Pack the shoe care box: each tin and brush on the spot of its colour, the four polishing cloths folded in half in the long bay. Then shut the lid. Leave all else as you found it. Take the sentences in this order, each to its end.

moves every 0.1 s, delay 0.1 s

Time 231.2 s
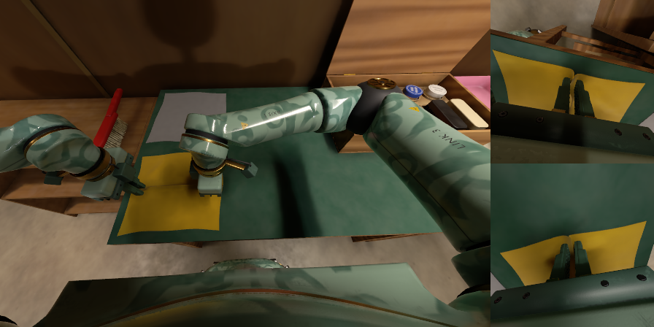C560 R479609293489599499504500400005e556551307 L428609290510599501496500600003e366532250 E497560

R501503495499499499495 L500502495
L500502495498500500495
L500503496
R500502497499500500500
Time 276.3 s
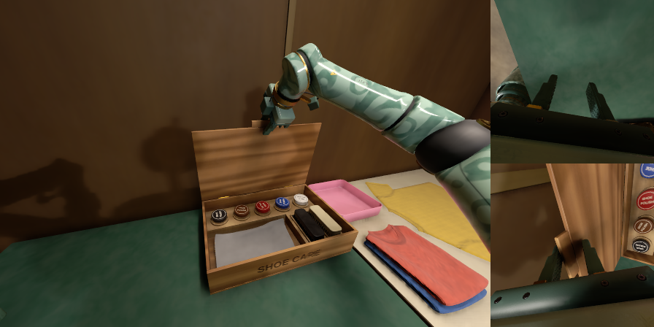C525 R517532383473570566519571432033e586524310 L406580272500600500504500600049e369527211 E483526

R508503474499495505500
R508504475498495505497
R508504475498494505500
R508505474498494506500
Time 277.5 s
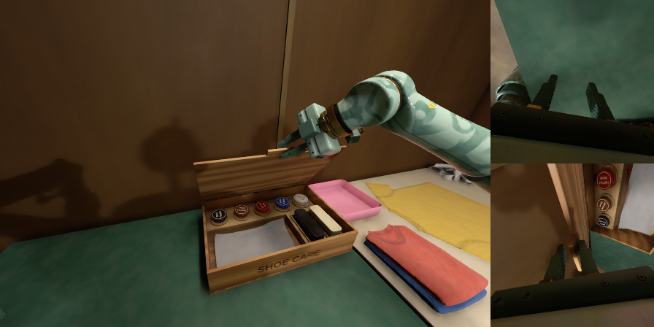C525 R526541352442562552519573434023e616540294 L406580273500600500504500600049e369527211 E483526

R507515479501494507500
R507516480502494506500
R507517481502493506500
R507518481503493506500
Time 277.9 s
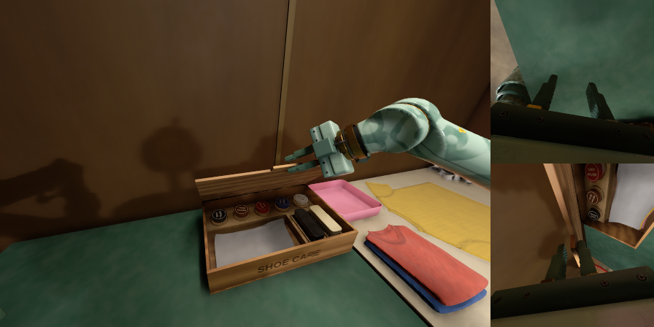C525 R529548344432556548518576437020e624544284 L406580273500600500504500600049e369527211 E483526

R506519481503494506500
R506519482503494506500
R506520483503494506500
R506521484503494505500
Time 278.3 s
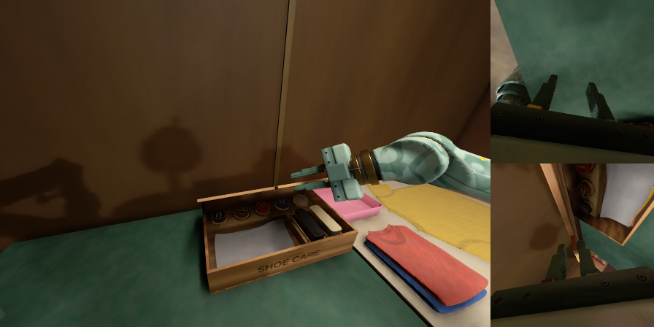C525 R531556336423548543517580442020e631546272 L406580273500600500504500600049e369527211 E483526

R505522485503495505500
R504522486504496504500
R504523487504496504500
R504523487503496503500
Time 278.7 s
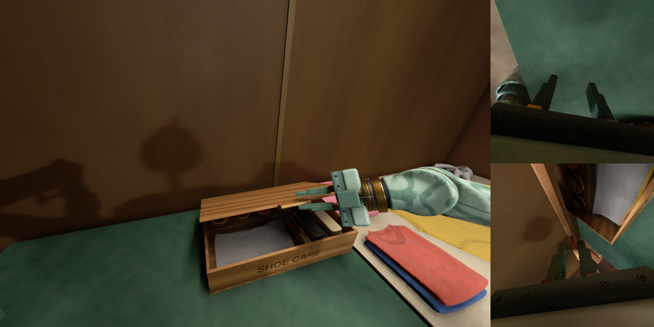C525 R534565330417540540515584447020e635545262 L406580273500600500504500600049e369527211 E483526

R504523489503498503500
R504521490504499502500
R503519492504499501500
R502516493503500501500
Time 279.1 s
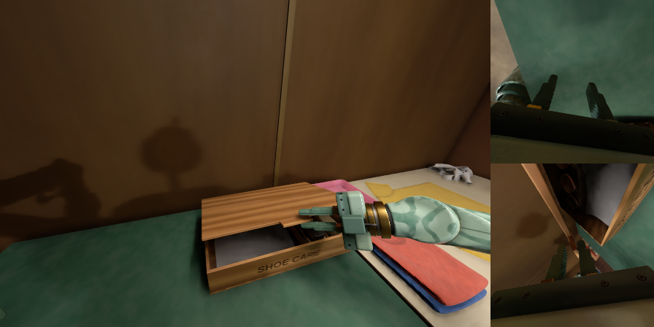C525 R535575325415534539513587452020e636545257 L406580273500600500504500600049e369527211 E483526

R501514495502500501500
R501512496502500500500
R501508497
R501505497501500500500
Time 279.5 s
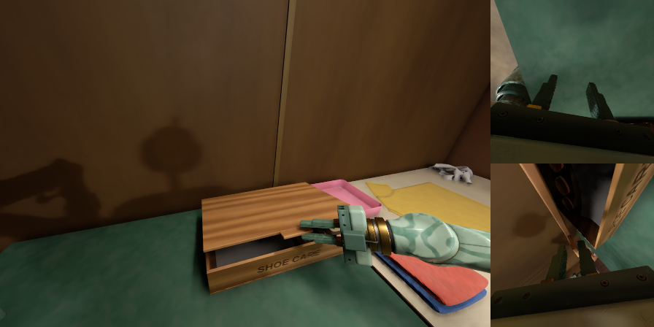C525 R536581323414532540512589456020e636546256 L406580273500600500504500600049e369527211 E483526

R500503498
hold
hold
R500499500
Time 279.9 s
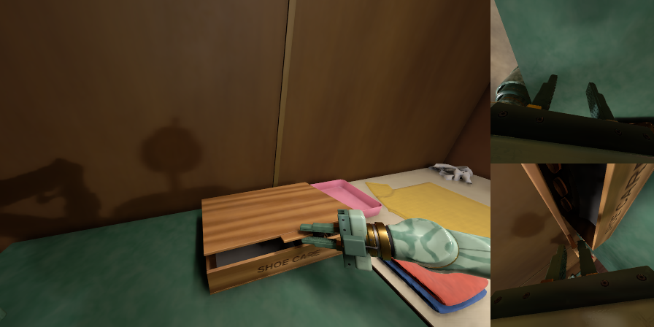C525 R536583323414532540513589456020e636547256 L406580273500600500504500600049e369527211 E483526

hold
R500500499
R500501499
R500502499
R500503498501501500500
R500504498
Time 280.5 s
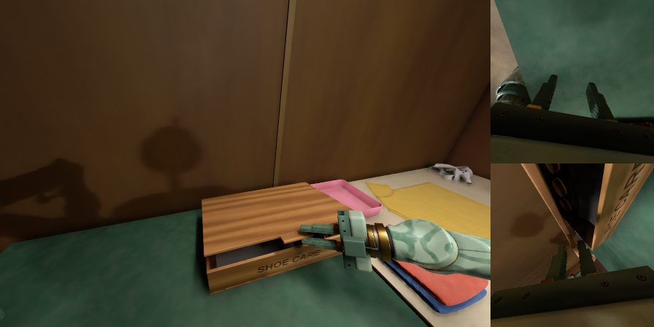C525 R536584323414532540513589456020e636547256 L406580273500600500504500600049e369527211 E483526

R500505497501501500500
R500504498501501500500
R500504498
R500504498500501500500
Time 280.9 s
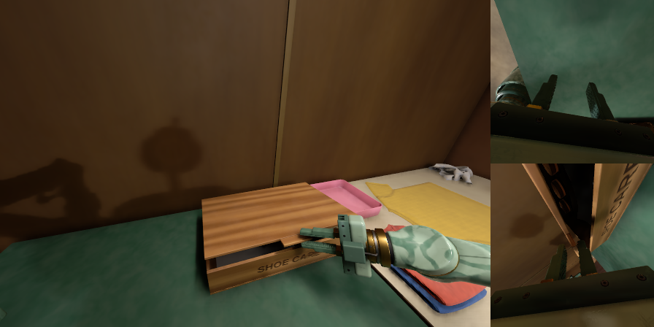C525 R536586322415531542512590457020e637548255 L406580273500600500504500600049e369527211 E483526

R500505498
R500505498501501499500
R500505498501502499500
R500505498
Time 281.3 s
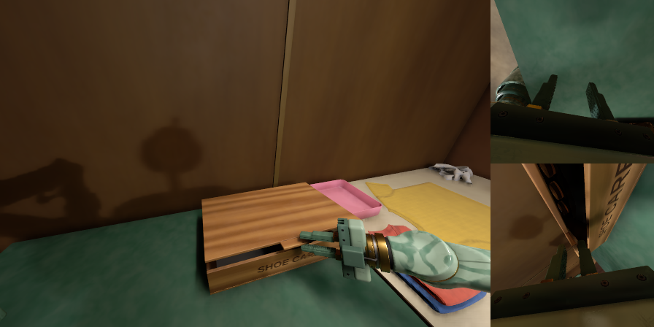C525 R536588321416532543512590458020e637548255 L406580273500600500504500600049e369527211 E483526

R500505498
R501504499501501500500
R501504499
R500505498501502499500
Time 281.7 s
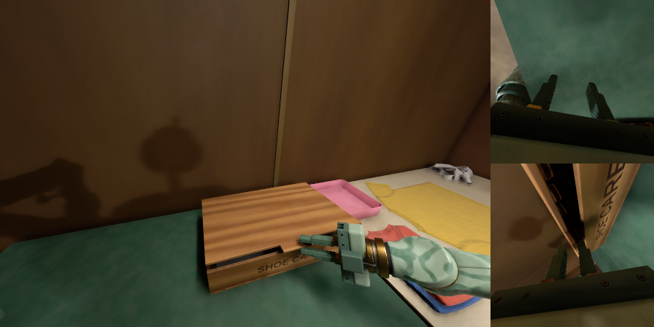C525 R536590321417532545512590458020e637549255 L406580273500600500504500600049e369527211 E483526

R500505498
R500505498501501500500
R500504499501501500500
R500504499
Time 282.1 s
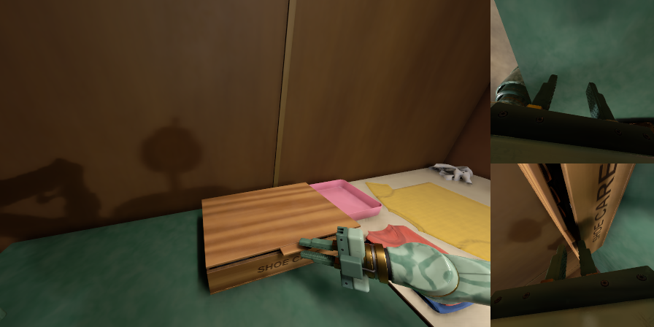C525 R536593320418532547512590459020e637549255 L406580273500600500504500600049e369527211 E483526

R500504499
R500503500
R500503499
R500503499
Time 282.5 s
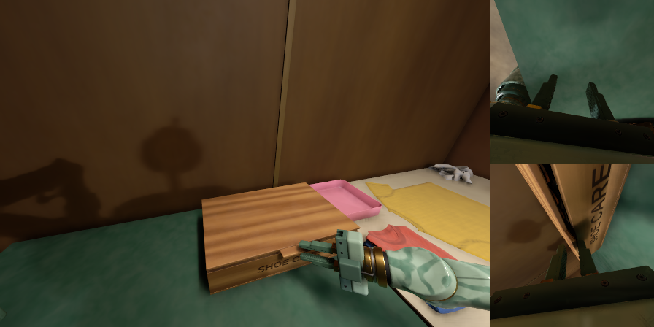C525 R536595320418532548512591459020e636551256 L406580273500600500504500600049e369527211 E483526

R500503500
R500502500
R500502499
R501503499
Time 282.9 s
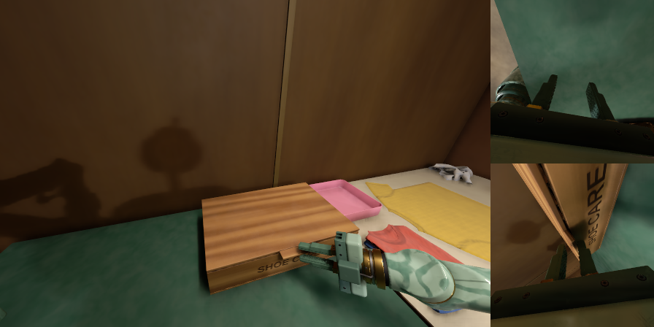C525 R536596320418532548512591459020e636552256 L406580273500600500504500600049e369527211 E483526

R501503500
R500503500
R500503499
R500503499
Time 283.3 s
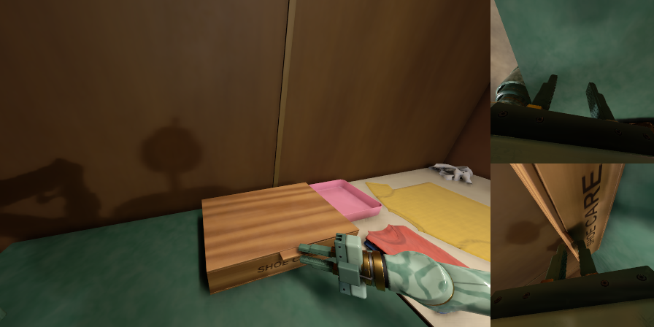C525 R536597320418532548512591459020e636553255 L406580273500600500504500600049e369527211 E483526

R500503499
R500503500
R500503500
R501504500
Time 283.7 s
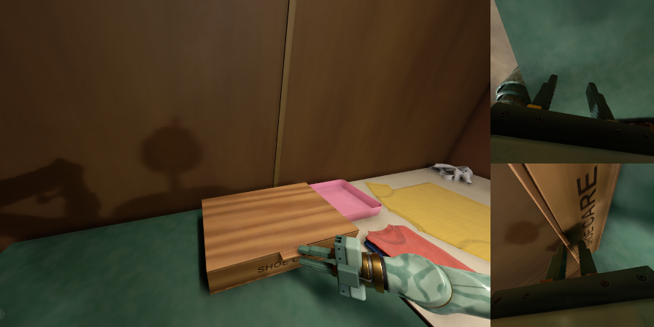C525 R536599320418532548511591460020e636555255 L406580273500600500504500600049e369527211 E483526

R501500500
hold
hold
hold
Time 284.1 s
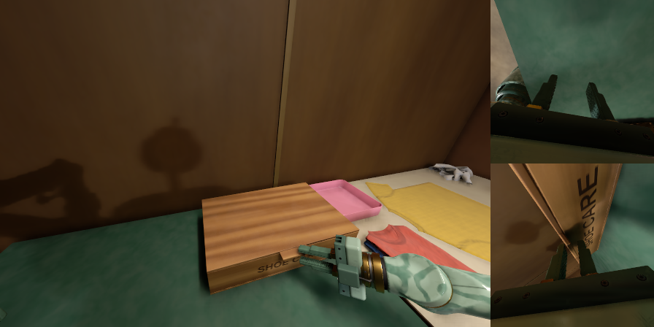C525 R536598320418532548511591460020e636555255 L406580273500600500504500600049e369527211 E483526

hold
hold
R502499498500501500504
R505498497500501500517
R509496495
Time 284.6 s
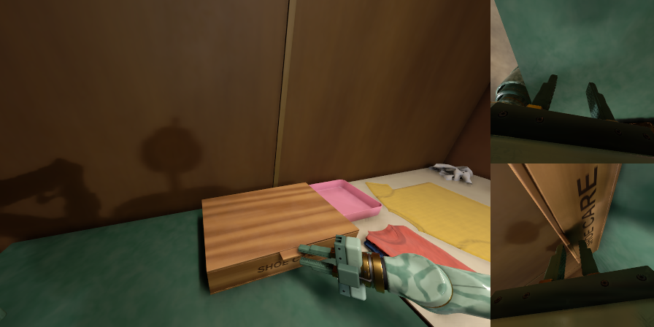C525 R536598319418532548511591459024e636554254 L406580273500600500504500600049e369527211 E483526

R513494492500500500521
R518492490
R522489489499500499513
R524485493497500499500
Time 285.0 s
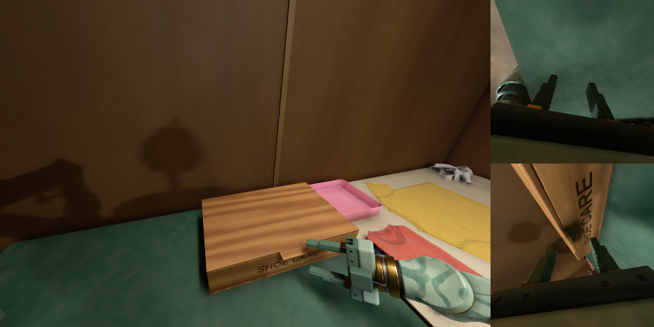C525 R541596317419532548511591459058e638555244 L406580273500600500504500600049e369527211 E483526

R524482497495500498511
R524480501493500498500
R523479502492500498511
R523478502493500498500
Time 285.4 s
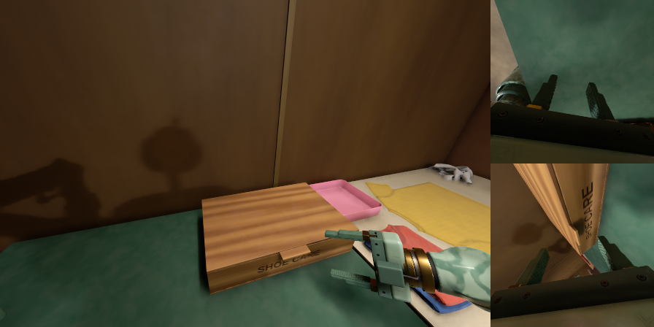C525 R552590315420537546513587453082e638552233 L406580273500600500504500600049e369527211 E483526

R523478502493501498509
R522479502493501498500
R521481502493501498506
R518484502494500498500
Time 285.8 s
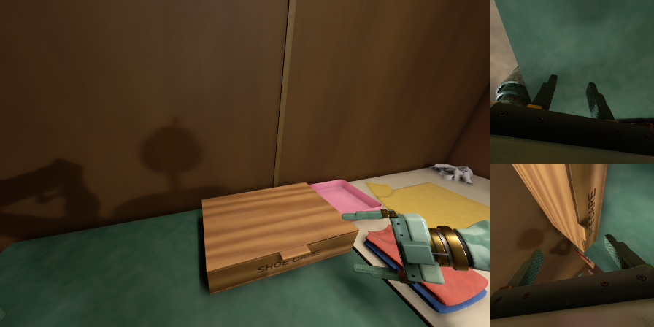C525 R561581316421544543515581444102e637548228 L406580273500600500504500600049e369527211 E483526

R514487502496500498500
R509491501498500499500
R505495500498500500500
R503497500499500500500
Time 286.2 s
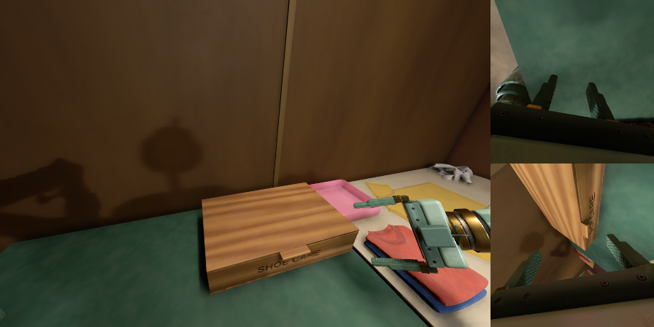C525 R567575316423549540517577439108e637545227 L406580273500600500504500600049e369527211 E483526

hold
hold
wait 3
R499500500
hold
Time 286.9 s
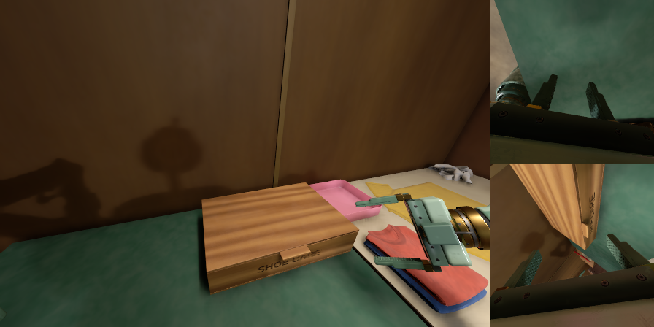C525 R568575316423550540517576438108e637545227 L406580273500600500504500600049e369527211 E483526

hold
R500500499
hold
hold
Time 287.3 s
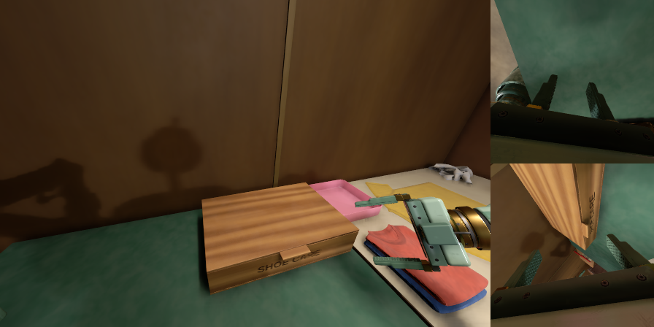C525 R568575316423550539517576438108e637545227 L406580273500600500504500600049e369527211 E483526

hold
hold
hold
hold
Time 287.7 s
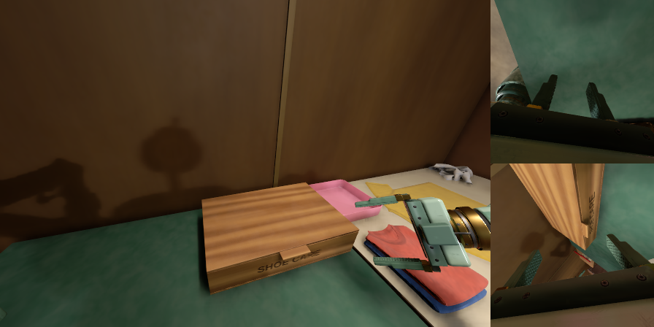C525 R568575316423550539517576438108e637545227 L406580273500600500504500600049e369527211 E483526

done
